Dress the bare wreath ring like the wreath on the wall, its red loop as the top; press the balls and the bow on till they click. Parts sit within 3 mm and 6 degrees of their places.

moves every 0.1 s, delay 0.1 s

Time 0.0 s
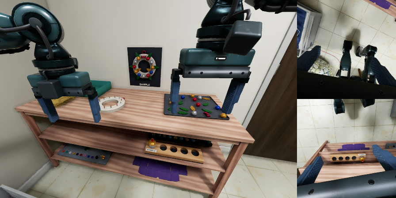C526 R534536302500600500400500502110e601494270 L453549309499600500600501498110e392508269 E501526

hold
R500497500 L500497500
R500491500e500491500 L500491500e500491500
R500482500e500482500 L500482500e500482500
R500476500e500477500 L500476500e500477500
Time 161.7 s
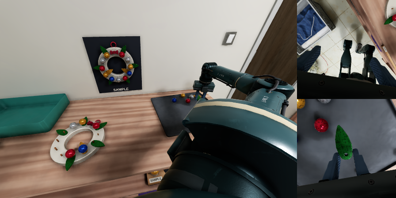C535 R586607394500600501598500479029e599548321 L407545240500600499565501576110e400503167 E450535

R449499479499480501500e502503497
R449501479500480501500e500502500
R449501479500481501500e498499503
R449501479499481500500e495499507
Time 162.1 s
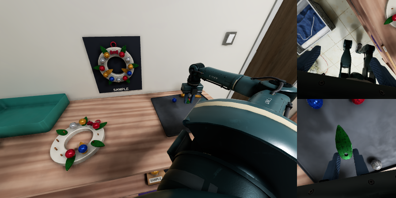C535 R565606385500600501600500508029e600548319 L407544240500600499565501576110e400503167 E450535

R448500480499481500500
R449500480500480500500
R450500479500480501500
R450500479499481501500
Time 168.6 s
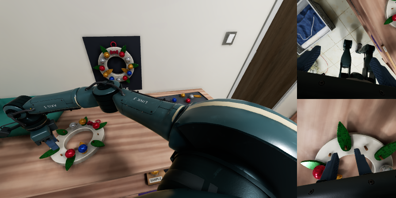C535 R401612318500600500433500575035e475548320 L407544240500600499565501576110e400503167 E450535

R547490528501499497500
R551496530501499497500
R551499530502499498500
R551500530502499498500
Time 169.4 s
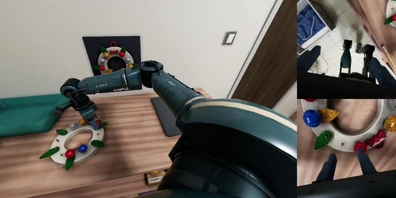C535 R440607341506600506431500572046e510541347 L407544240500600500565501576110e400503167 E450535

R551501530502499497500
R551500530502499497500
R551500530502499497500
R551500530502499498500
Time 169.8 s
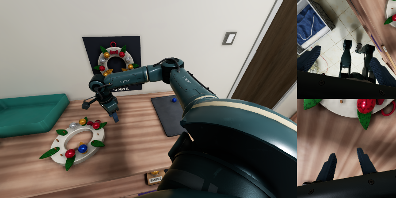C535 R461606353509599509430500571046e530540351 L407545240500600499565501576110e400503167 E450535

R551500530502499498500
R550500529502499498500
R550500529502498497500
R551500530502499497500
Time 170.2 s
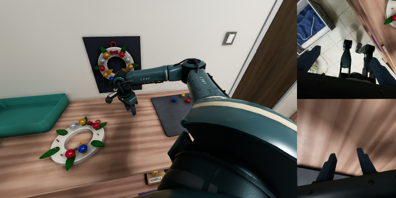C535 R482606366511599512429499570046e550541350 L407545240500600500565501576110e400503167 E450535

R551500530502499498500
R551499530502499498500
R551499530502499498500
R551500530502499498500
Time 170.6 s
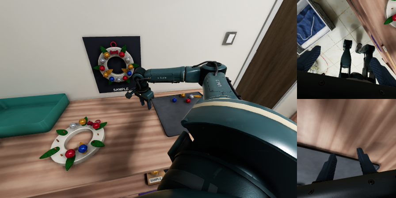C535 R504606378514598515427500569046e566543346 L407545240500600500565501576110e400503167 E450535

R551500529502499498500
R551500529503499498500
R550500529503499498500
R550500530503499497500
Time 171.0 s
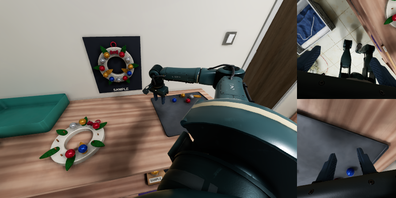C535 R526606391516597518426500568046e578544339 L407545240500600500565501576110e400503167 E450535

R551500530502499497500
R551500530502499498500
R551499529502499498500
R550499529503498498500
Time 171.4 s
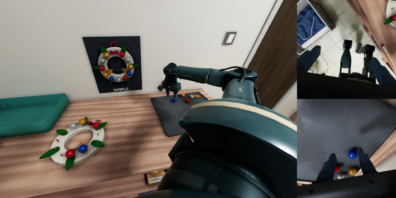C535 R547606403519596521425500566046e585545335 L407545240500600500565501576110e400503167 E450535

R550500530503498498500
R550500530503499498500
R550500530503499498500
R550502530503499498500
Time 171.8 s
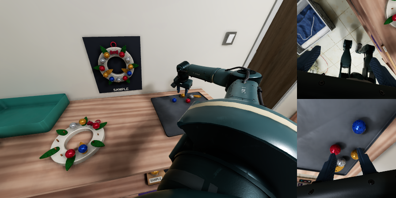C535 R569606416521595525424500565046e586545334 L407545240500600500565501576110e400503167 E450535

R545507527502499498500
R538512523502499498500
R527515517502499499500
R514516510502499499500
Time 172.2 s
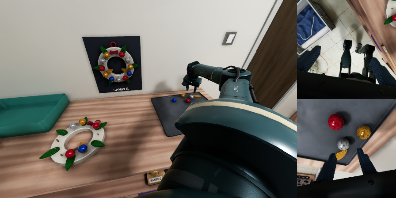C535 R588609427523593528423500564046e581546338 L407545240500600500565501576110e400503167 E450535

R505512504
R501506501
hold
hold
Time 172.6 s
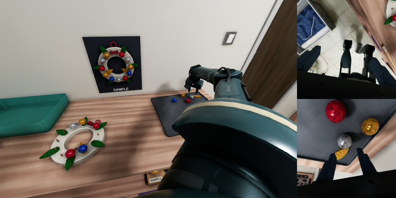C535 R592613429523593529422500563046e577547340 L407545240500600500565501576110e400503167 E450535

hold
hold
hold
R499501500
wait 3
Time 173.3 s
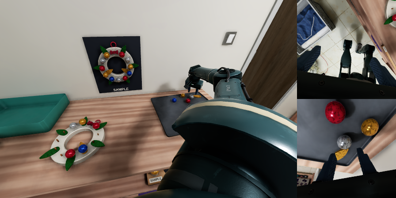C535 R592614429523593529422500563046e577547340 L407545240500600499565501576110e400503167 E450535

R500515499
R500529499
R500530500
R500521500
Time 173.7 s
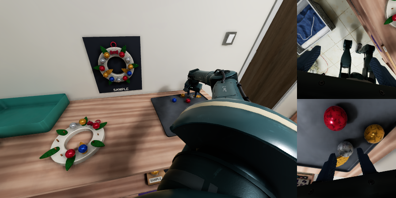C535 R592621429523593529422500563046e576549341 L407545240500600499565501576110e400503167 E450535

R500510500
hold
hold
R500500500500500500481
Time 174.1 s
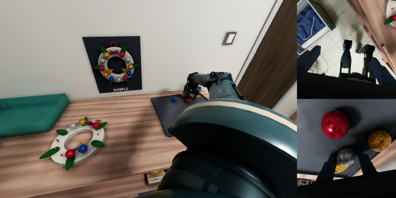C535 R592625429524593529422500563046e573551342 L407545240500600499565501576110e400503167 E450535

hold
R500500500
hold
hold
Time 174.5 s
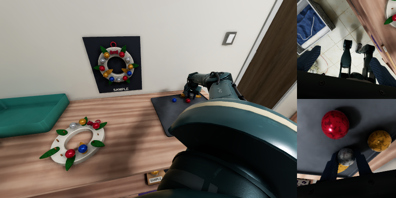C535 R592625429524593529422500563035e573551342 L407545240500600499565501576110e400503167 E450535

hold
hold
hold
R500499500
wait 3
R500490500
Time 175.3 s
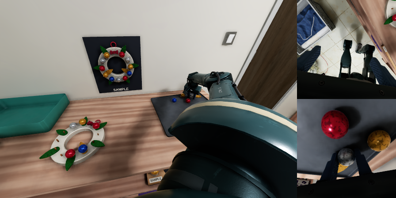C535 R592625429524593529422500563035e573551342 L407545240500600499565501576110e400503167 E450535

R500478500
R498468499500499500500
R494466496500497500500
R482467489500496500500
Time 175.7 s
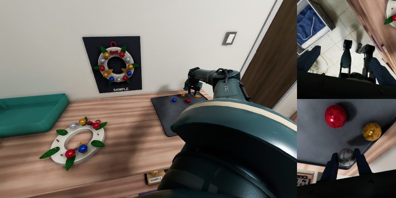C535 R591615429523593530422500562035e577548340 L407545240500600499565501576110e400503167 E450535

R471471482500495500500
R460480477500495500500
R455490473499495500500
R451497471499494500500
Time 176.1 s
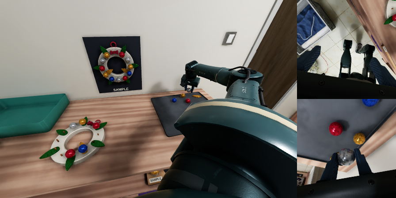C535 R578605421521592532417500556035e587545333 L407545240500600499565501576110e400503167 E450535

R451501471499494500500
R451502471500495500500
R451502470499495500500
R450501470499494501500
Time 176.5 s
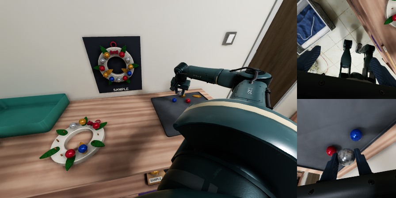C535 R557604409519592533413500550035e590544330 L407545240500600499565501576110e400503167 E450535

R451501471499494501500
R451501471500495500500
R451501471500495500500
R451500471499494500500
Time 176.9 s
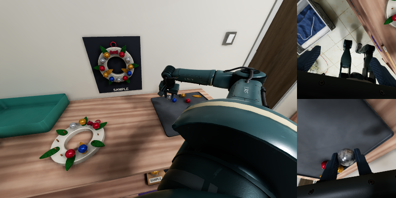C535 R536604396516592535410500543035e588544332 L407545240500600499565501576110e400503167 E450535

R452500471499494500500
R451500471500495500500
R451501471500495500500e473501517 Le500500500
R451501471500494500500
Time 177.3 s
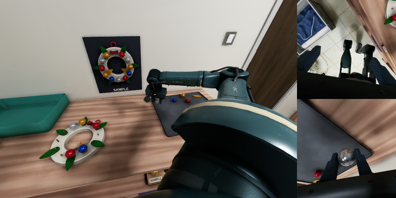C535 R516604384513592536406500535035e580545338 L407545240500600499565501576110e400503167 E450535

R451499472500494500500
R451500471499494500500
R451500471499495500500
R452501470500495500500
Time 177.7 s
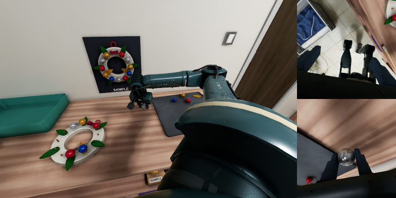C535 R495604372511593536404500527035e566546346 L407545240500600499565501576110e400503167 E450535

R452501470500494500500e455499511 Le500500501
R451500471500494501500
R451499472500495501500
R451500471500495500500
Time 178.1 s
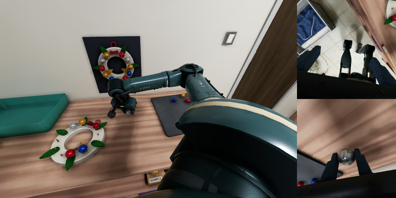C535 R475605360507592537402500520035e547546351 L407545240500600499565501576110e400503167 E450535

R451500470500494500500
R452501470500494500500
R452501471500494500500
R456501474500495501500
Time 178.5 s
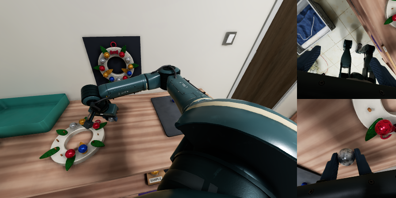C535 R454605347505592538401501512035e525547351 L407545240500600499565501576110e400503167 E450535

R462502478500496501500
R473504484500497501500
R482505489500497500500
R491504495
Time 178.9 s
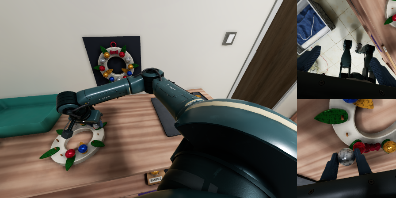C535 R440606339502592538400500506035e509549346 L407545240500600499565501576110e400503167 E450535

hold
hold
hold
hold
R500512499
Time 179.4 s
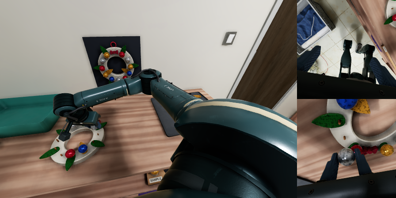C535 R439607338502592538400500505035e506549345 L407545240500600499565501576110e400503167 E450535

R500524499
R500525499
R500517500
R500510500
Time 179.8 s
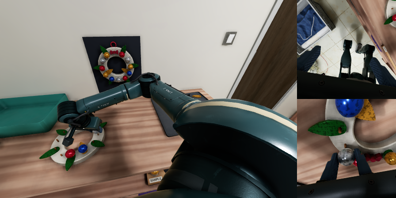C535 R439615338502593538400500505035e506552345 L407545240500600499565501576110e400503167 E450535

R500508501
R500508500
R500509500
hold
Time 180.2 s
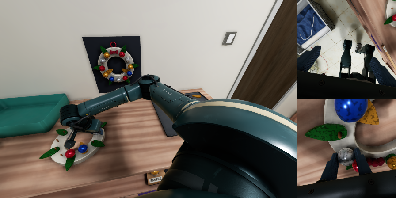C535 R439619338502592538400500505035e506554344 L407545240500600499565501576110e400503167 E450535

R500502500
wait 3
R500500500500500500510
R500500500500500500508
hold
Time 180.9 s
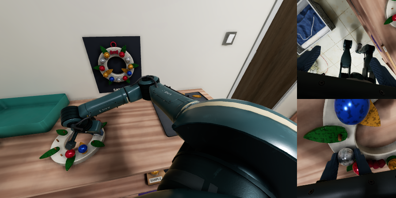C535 R439620338502593538400500505035e506555344 L407545240500600499565501576110e400503167 E450535

hold
R500498500
R500489500
R500481500499500500500
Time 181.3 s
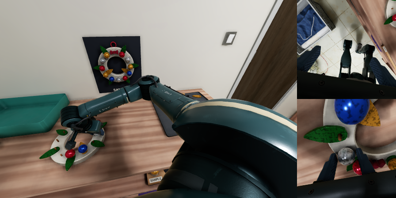C535 R439619338502593538400500505043e506555344 L407545240500600499565501576110e400503167 E450535

R500485500495500500500
R500493500490500501500
R500498500486500501500
R500498499483500501500
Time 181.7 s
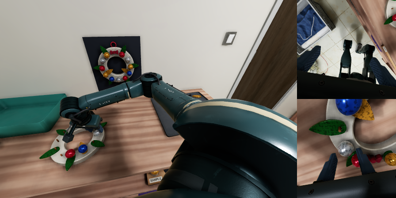C535 R439614338501596529400500505043e508553345 L407545240500600499565501576110e400503167 E450535

R500497499482500501500
R500497500484500501500
R500497500488500501500
R500498500492500501500
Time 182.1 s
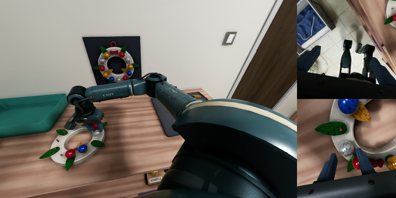C535 R439613338500600506400500505043e512554347 L407545240500600499565501576110e400503167 E450535

R500499500496500500500
hold
hold
R500500500500500500460
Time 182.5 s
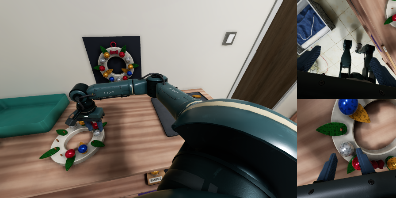C535 R439612338500600500400500505043e513554347 L407545240500600499565501576110e400503167 E450535

R500500500500500500460
R500500500500500500462
hold
hold
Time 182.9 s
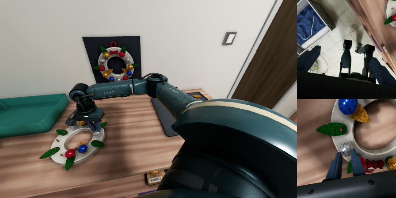C535 R439612338500600500400500505016e513554347 L407545240500600499565501576110e400503167 E450535

hold
hold
hold
hold
R500503500
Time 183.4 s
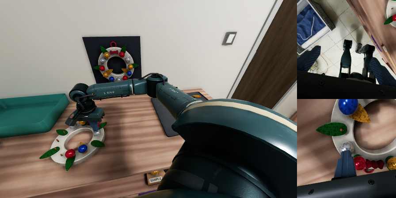C535 R439612338500600500400500505000e513554347 L407545240500600499565501576110e400503167 E450535

R500505500
R500508500
R501510500
R501514500
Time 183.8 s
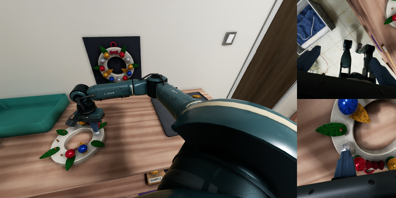C535 R438613338499600500400499505000e512555347 L407544240500600500565501576110e400503167 E450535

R501517500
R501518500
hold
hold
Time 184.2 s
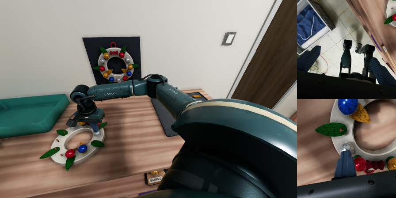C535 R438614338499600501400499505000e512555347 L407545240499600500565501576110e400503167 E450535

R501506500
R501497500
R500495500
R500494500
R502491500
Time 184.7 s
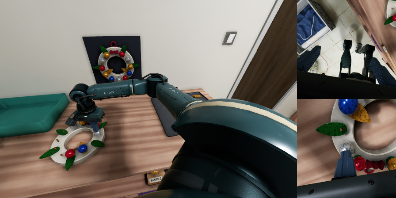C535 R439612338500600500400500505000e513554347 L407544240500600499565501576110e400503167 E450535

R506486501500501500500
R518487503500505500500
R531492506500510500540
R541496509500515500540
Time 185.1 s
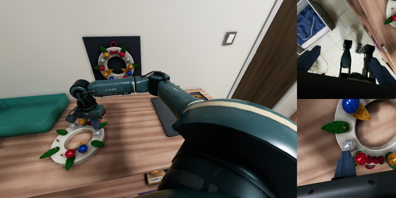C535 R442608338500600500400500508000e516553348 L407544240500600500565501576110e400503167 E450535

R544498509500518500540e544496507
R545499509500520500535e544496504
R545500508499520499500e546495502
R546501508499520499500
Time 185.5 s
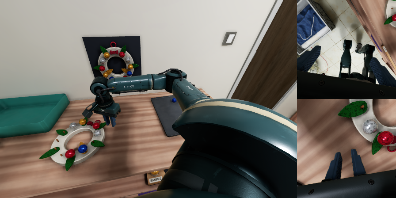C535 R460607342499600501405499532026e534551351 L407545240500600500565501576110e400503167 E450535

R546501509500520500500
R545499509500520500500
R545500509500520499500
R545500508500520499500
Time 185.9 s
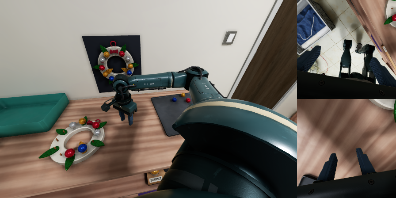C535 R479605345499600500419499558043e554549349 L407543240500600500565501576110e400503167 E450535

R545501508500520500500
R546501508500520500500
R546500508499520500500
R545500508499520500500
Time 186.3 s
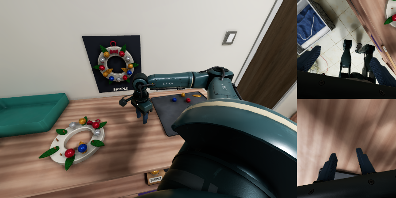C535 R498606349500600501439499579043e573547343 L407543240500600499565501576110e400503167 E450535

R545500508500519499500
R546500508500519499500
R545500508500520500500
R546500507500520500500
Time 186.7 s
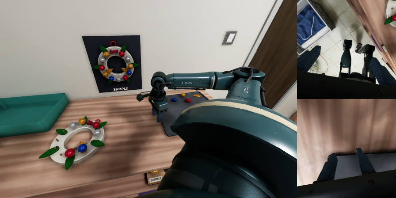C535 R518605352500600500464500593043e589543331 L407544240500600499565501576110e400503167 E450535

R546500507500520500500
R546500507500520499500
R545501507500520499500
R546501507500520500500
